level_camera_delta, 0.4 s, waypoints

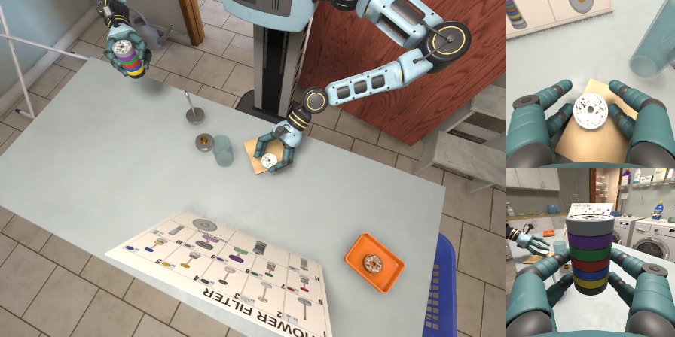R -350 535 541, 40 7 -91, -91 -1 -40, 43, tips 19 -30 131, 19 30 131, -19 30 131, -19 -30 131. L 34 690 308, -56 64 -52, -68 0 73, 46, tips 19 31 131, 19 -31 131, -19 -32 131, -19 32 131. Base. Camera 725, -1 93 38, 100 1 0

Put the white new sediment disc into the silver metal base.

R500500500500500500485t500510498i500484496m500485497r500515497 L500490499500504500485t500493499i500512498m500511498r500488498 B500500500
